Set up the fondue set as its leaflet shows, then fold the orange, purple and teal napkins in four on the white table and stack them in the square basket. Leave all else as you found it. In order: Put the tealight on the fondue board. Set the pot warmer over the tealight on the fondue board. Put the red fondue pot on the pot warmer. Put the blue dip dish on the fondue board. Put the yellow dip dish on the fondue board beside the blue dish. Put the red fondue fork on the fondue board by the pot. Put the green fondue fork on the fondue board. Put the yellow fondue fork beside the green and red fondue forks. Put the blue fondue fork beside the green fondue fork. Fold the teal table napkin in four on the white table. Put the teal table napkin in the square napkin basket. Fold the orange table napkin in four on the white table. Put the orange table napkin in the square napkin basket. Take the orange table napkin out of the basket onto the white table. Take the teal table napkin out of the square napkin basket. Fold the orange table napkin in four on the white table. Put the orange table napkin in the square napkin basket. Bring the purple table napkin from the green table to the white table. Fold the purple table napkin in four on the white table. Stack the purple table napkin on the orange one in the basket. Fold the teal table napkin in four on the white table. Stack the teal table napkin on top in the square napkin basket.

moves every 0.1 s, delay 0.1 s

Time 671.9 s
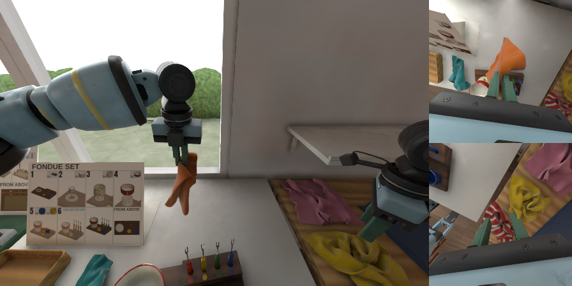C528 R587579295499600500569501572042e642537242 L477556329495600507600505501008e414519288 E500529

R500496497 L483483478498500500500e481481484
R500496497 L484484476
R500497498 L485488474498500501500
R500496498 L486490473
R500496497 L488493471498499500500
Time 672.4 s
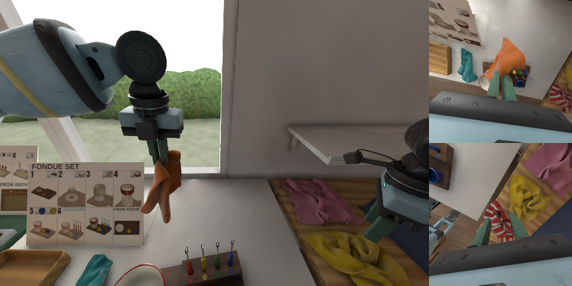C528 R587577294499600500569501572042e642536242 L468548317495600505600505501008e404512281 E500529

R500496496 L491495470
R500496497 L495498468e487495489
R500497497 L499499469e491493490
R500498498 L501500476
R500499498 L502500485
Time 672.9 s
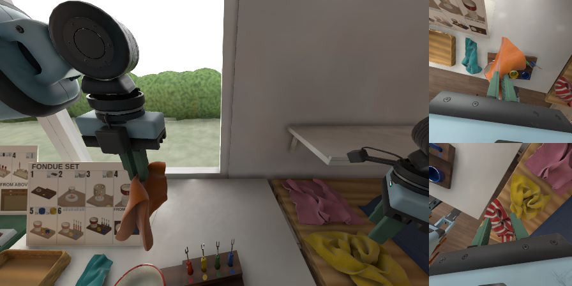C528 R587575292499600500569501572042e642536241 L464545301495600504600505501008e396510275 E500529

L501500493
R500500500 L500500498
hold
hold
hold
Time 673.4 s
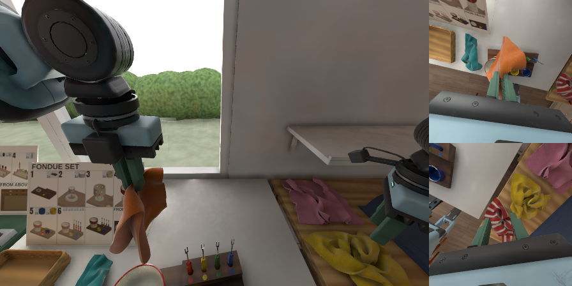C528 R587574292499600500569501572042e642536241 L464545296495600503600505501008e395509274 E500529

B497504500
B493511500
B488518500
B483524500
B480529500
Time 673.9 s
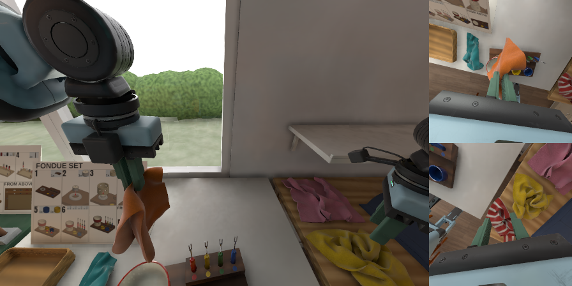C528 R586575292499600500569501572042e640536239 L464545296494600503600506501008e393509273 E500529

B478533500
B477534500
B477532500
B479529500
B483525500
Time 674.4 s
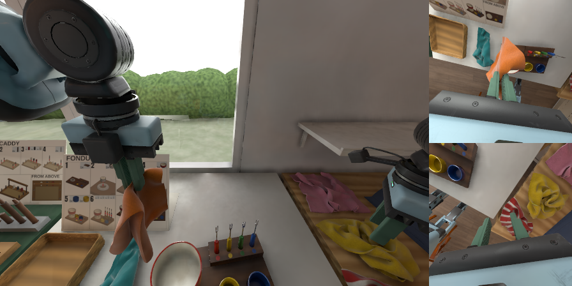C528 R587574292499600500569501572042e641536239 L464546296495600503600505501008e394509273 E500529

B487520500
B491513500
R501501501500500500500 B496506500
B499502500
B500504500
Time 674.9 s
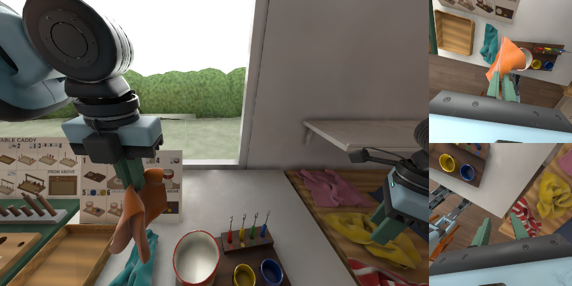C528 R587574292500600500569500572042e643536241 L464546297495600503600505501008e396509275 E500529

B500508500
R498499500 B500512500
B500515500
B500518500
B500521500
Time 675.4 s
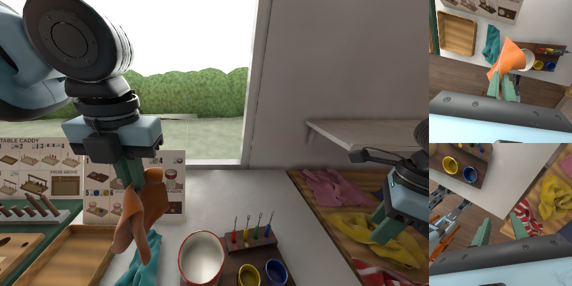C528 R587574292499600500569501572042e643536241 L464545296495600503600505501008e395509275 E500529

B500524500
B500526500
B500528500
B500531500
B500533500
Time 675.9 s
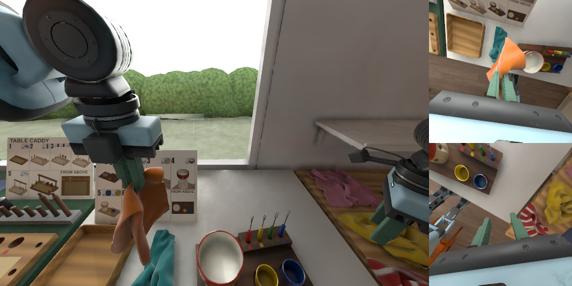C528 R587574292499600500569501572042e642536241 L464545296495600503600505501008e395509274 E500529

B500535501
B500537501
B500537500
B500538500
B500539500
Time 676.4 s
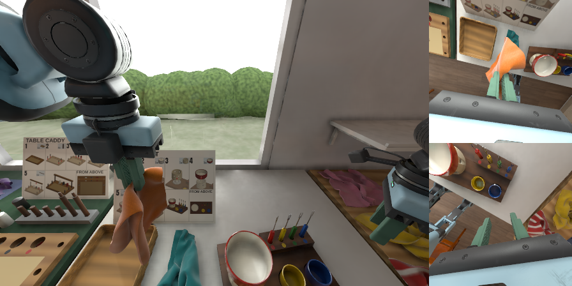C528 R587574292499600500569501572042e643536241 L464545296495600503600505501008e395509274 E500529

B500540500
B500540500
B500539501
B500539501
B500538500
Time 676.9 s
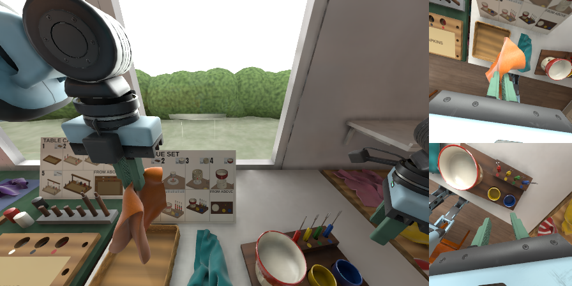C528 R587574292499600500569501572042e643536241 L464545296495600503600505501008e395509274 E500529

B500537500
B500535500
B500534500
B500531500
B500529501
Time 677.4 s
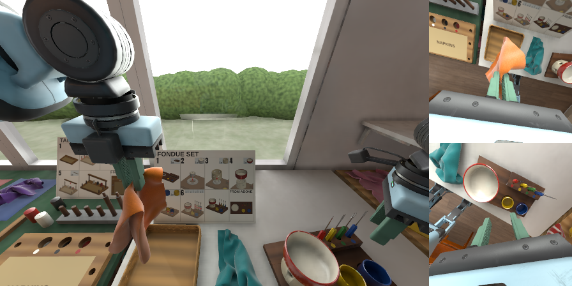C528 R587574292499600500569501572042e643536241 L464545296495600503600505501008e395509274 E500529

B500527501
B500525500
B500522500
B500519500
B500515500
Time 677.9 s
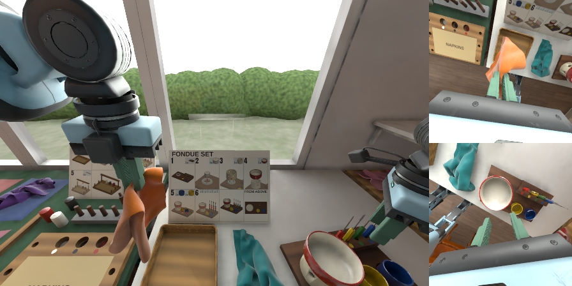C528 R587574292499600500569500572042e643536241 L464546296495600503600505501008e396509274 E500529

B500512500
B500509500
B500505500
hold
hold
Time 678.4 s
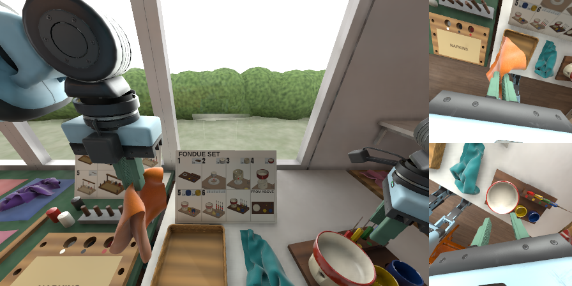C528 R587574292499600500569500572042e643536241 L464546296495600503600505501008e396509274 E500529

hold
hold
hold
hold
hold
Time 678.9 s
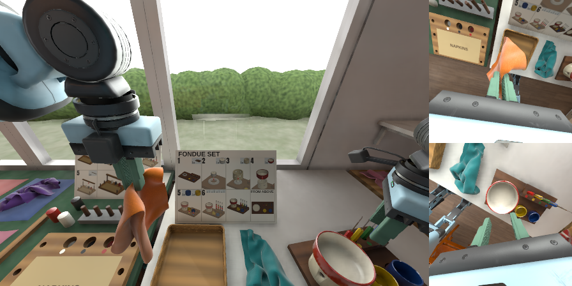C528 R587574292499600500569501572042e642536241 L464545296495600503600505501008e395509274 E500529

hold
E500505
E500525
E500550
E500567
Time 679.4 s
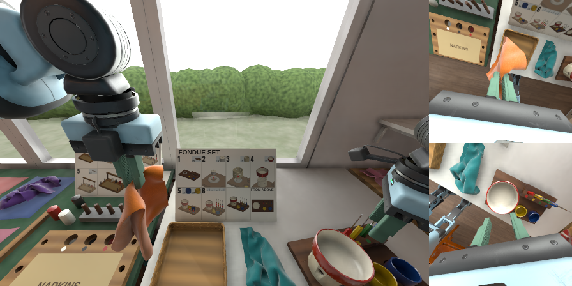C530 R587574292499600500569501572042e642536241 L464545297495600503600505501008e395509275 E500530

E500561
hold
hold
hold
hold
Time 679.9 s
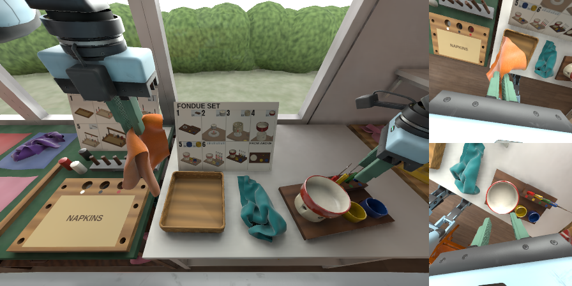C545 R587567296499600500569501572042e642529244 L464539300495600503600505501008e395502278 E500545

hold
hold
hold
hold
hold
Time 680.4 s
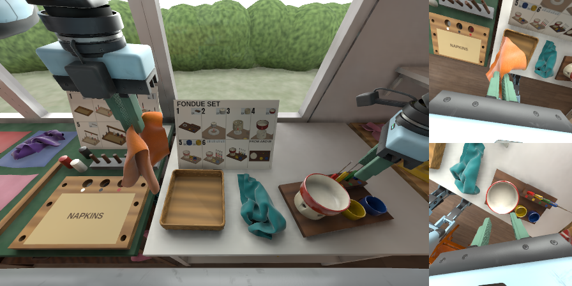C545 R587567296499600500569501572042e642529244 L464538300495600503600505501008e395502278 E500546

hold
hold
hold
hold
hold
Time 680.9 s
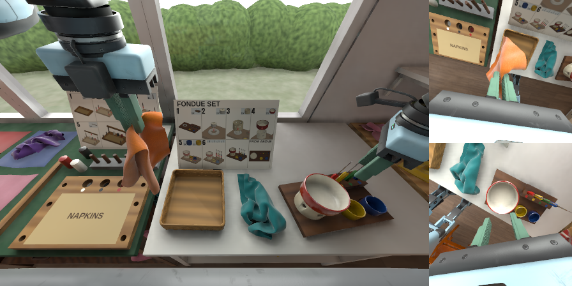C545 R587567296499600500569501572042e642529244 L464538300495600503600505501008e395502278 E500546

hold
hold
L500507501
L501514502
L501521504500501500500
L501525504
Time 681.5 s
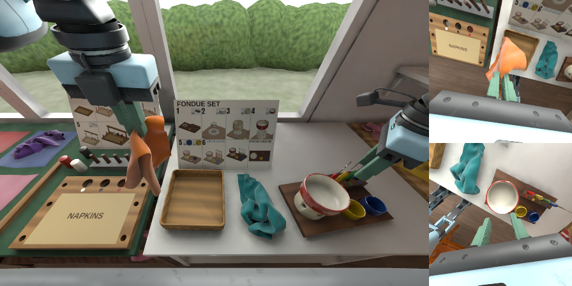C545 R587567296499600500569501572042e642529244 L464542301495600503600505501008e395504279 E500546

L501527504
L502527504500501500500
L501527504
L501527503500501499500e497511503
L501527503e499510503
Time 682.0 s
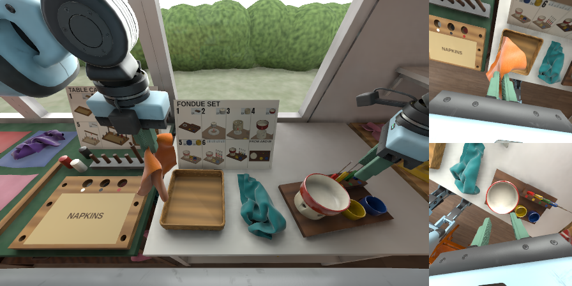C545 R587567296499600500569501572042e642529244 L465557303494600503600506500008e394511282 E500546

L501527502
L502528502
L502527503500500500500
L502528502
L501527502
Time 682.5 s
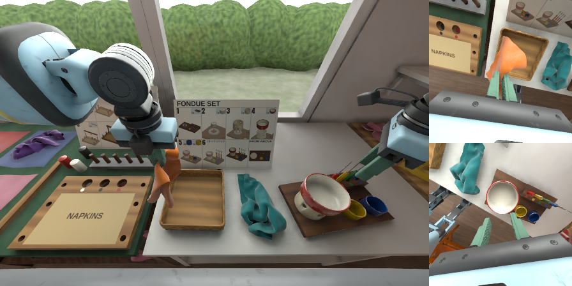C545 R587567295499600500569501572042e642529244 L466572305495600503600505499008e394517284 E500546

L501526501
L501526501
L501521501e502508503
L501514501e500503501
L501506500
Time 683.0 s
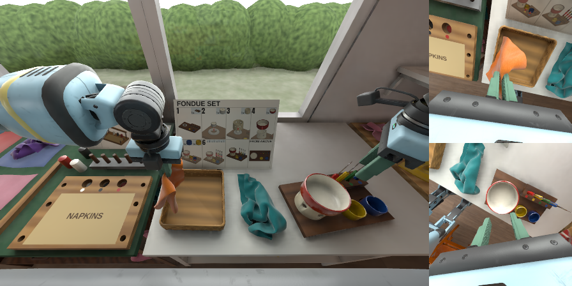C545 R587567295499600500569501572042e642529244 L466585305495600503600505499008e395524286 E500546

hold
hold
hold
hold
hold
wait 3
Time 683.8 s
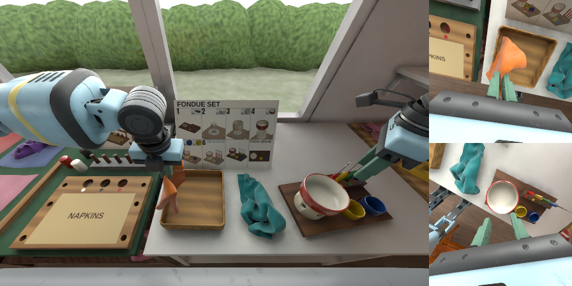C545 R587568296499600500569501572042e642529244 L467586306495600503600505499008e395525287 E500546

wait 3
L498504501499500500500
L495508502
L494513503498499500500
L495516502498499500500
L499517501
L502517500499500501500
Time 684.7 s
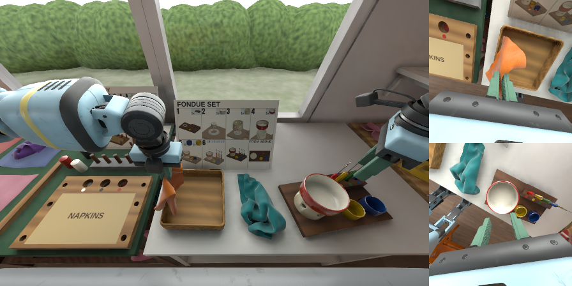C545 R587568296499600500569501572042e643529244 L465591307495600500600505500008e394528287 E500546

L506517500500500502500
L508515500500500503500
L511513500
L513512500500500502500
L514512500
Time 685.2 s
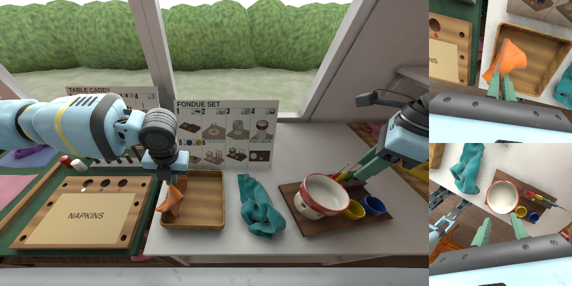C545 R587568296499600500569501572042e642529244 L468600307491600500600509500008e399532290 E500546

L514512500501500502500
L513511500e517502508
L513511499500500501500
L510508500
L507505500
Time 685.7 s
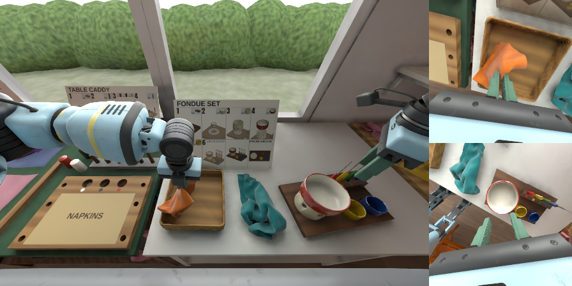C545 R587567295499600500569501572042e642529244 L475606306488599500599512500008e408534295 E500546

hold
hold
hold
hold
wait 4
L498494500
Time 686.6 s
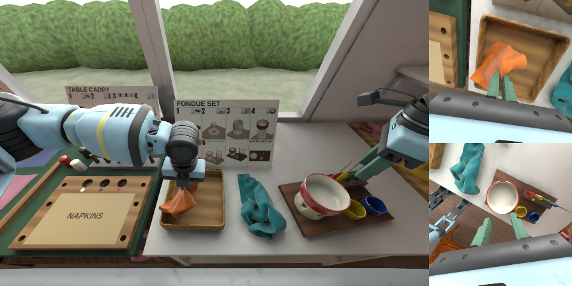C545 R587567296499600500569501572042e642529244 L477607306488599500599512500008e409535295 E500546

L495488500
L492482500
L490479500
L490477501
L490477500500500501500
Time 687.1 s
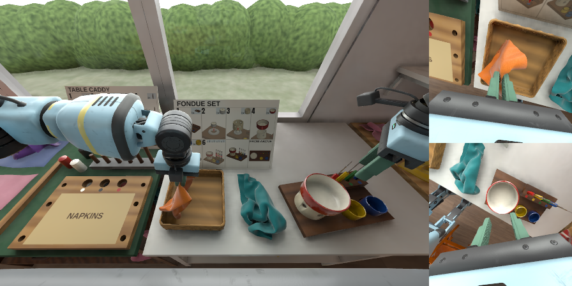C545 R587567296499600500569501572042e642529244 L473599306489599500599511500008e406531294 E500546

L491477500
L491476500500500501500e495483494
L491476500499500501500e495484494
L491476501500500502500
L489479501
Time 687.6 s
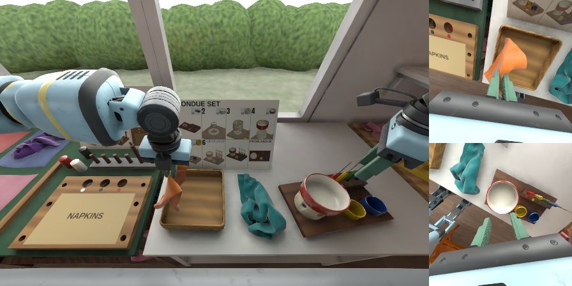C545 R587567296499600500569501572042e642529244 L468586306487599500599513500008e401524290 E500546

L485481500500500502500
L480489500500500502500
L476496500500500503500
L474500500500500503500
L475501500499500503500
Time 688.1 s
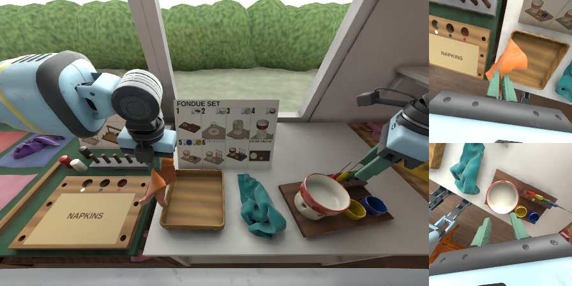C545 R587567296499600500569501572042e642529244 L460579306484599500599516500008e395521286 E500546

L479507500499500503500
L484515500
L488521500e492508496
L493524500e494509498
L500523500501500501500e503509504
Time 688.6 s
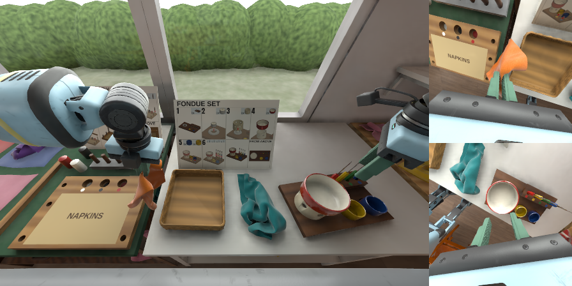C545 R587567296499600500569501572042e642529244 L449586306480598499598520500008e388524282 E500546

L507522500e509508508
L514519500500500502500e514507512
L518516500500500502500
L520515500500500502500
L521514500500500502500
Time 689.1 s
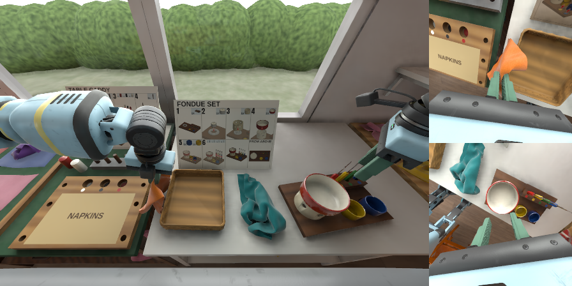C545 R587567296499600500569501572042e642529244 L455597307477597500597523500008e393529287 E500546

L520516499500500502500
L518516500500500502500
L517517500500500502500
L517517500500500502500
L518518499500500502500
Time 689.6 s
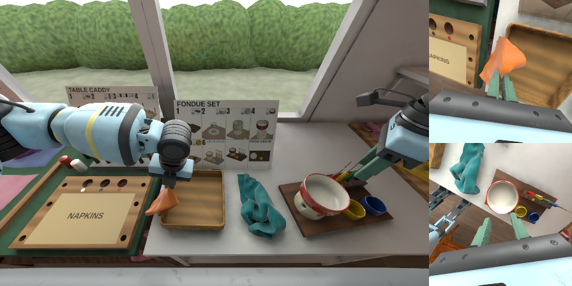C545 R587567296499600500569501572042e642529244 L465606307473596499596527500008e405533294 E500546

L519517500
L519516500501500501500e524507508
L519515500
L520514500
L520513500500500500500
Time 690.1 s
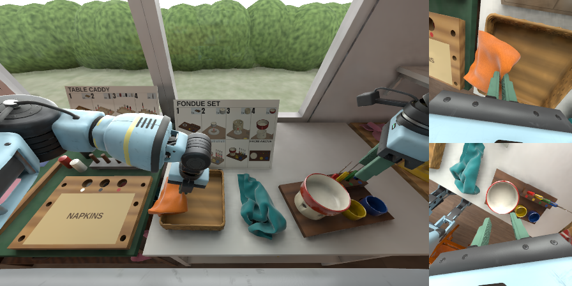C545 R587567295499600500569501572042e642529244 L475614306470595500595530500008e418538298 E500546

L516510500
L511506500
L506503500
hold
hold
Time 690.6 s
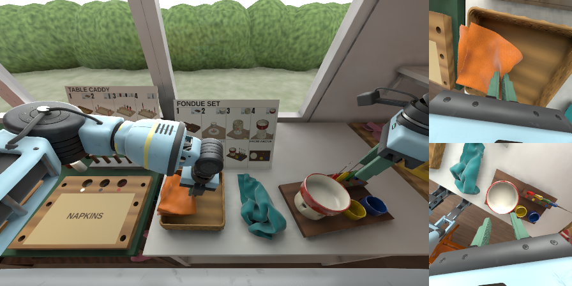C545 R587567296499600500569501572042e642529244 L481618306470595500595530500008e425542300 E500546

hold
hold
hold
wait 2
L504503500500500499500
L508506500
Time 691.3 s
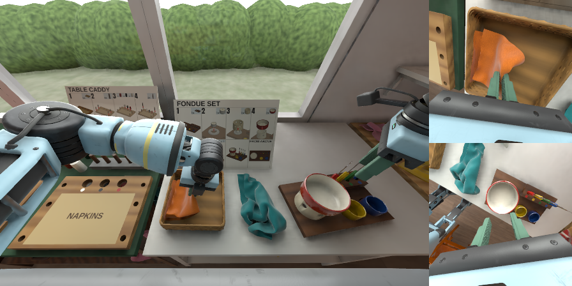C545 R587567296499600500569501572042e642529244 L482618306470596500596530500008e425542300 E500546

L513509499500500498500
L516510499500500497500
L517511500500500496500
L517511501500500496500
L518511499500500494500
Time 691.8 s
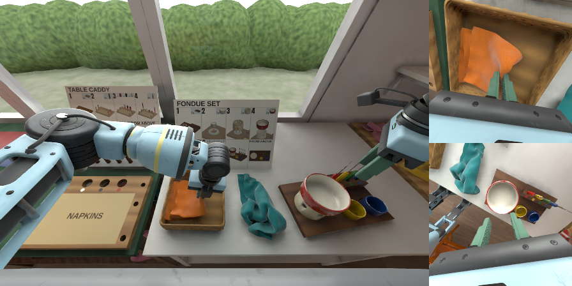C545 R587567296499600500569501572042e642529244 L489623306475597500597525500008e430546300 E500546

L518510500500500492500e504506499
L513508500500500493500
L508506500500500495500
L504504499500500497500
hold
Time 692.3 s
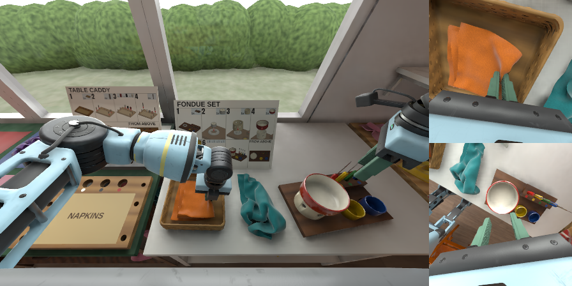C545 R587568296499600500569501572042e642529244 L496628307485599500599515500008e431550300 E500546

hold
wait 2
L498501500500500499508
L496502500500500498518
L495502500
L495501500500500499511
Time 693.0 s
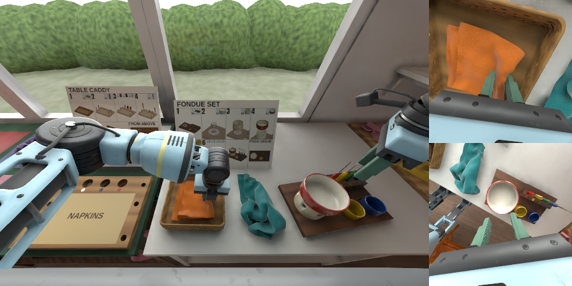C545 R587568296499600500569501572042e642529244 L495629307488599500599512500026e430550300 E500546

L495500500
L495498500500500500503
L496492500
L498484500
L498475500
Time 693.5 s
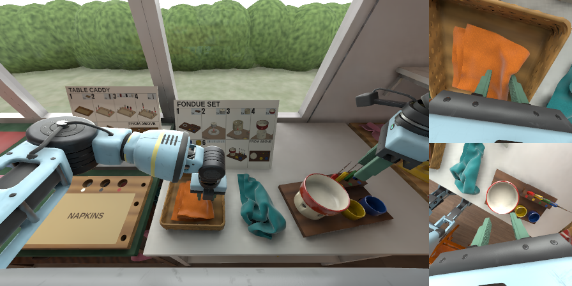C545 R587568296499600500569501572042e643529244 L493627306488599500599512500038e427550299 E500546

L498470501
L499480500
L500493500500500501503
hold
hold
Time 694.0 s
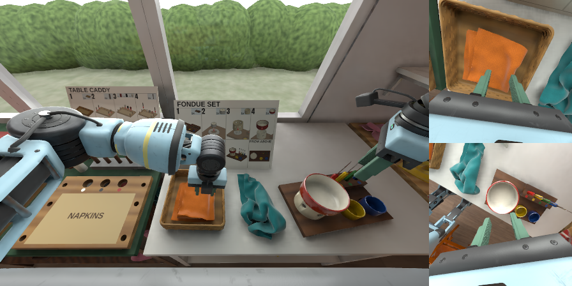C545 R587568296499600500569501572042e642529244 L492617306488599500599512500041e425544300 E500546

hold
hold
L499489500500500499500
L497477500501499498500e491485499
L494467500502498497500e487478498
L492462499502497497500
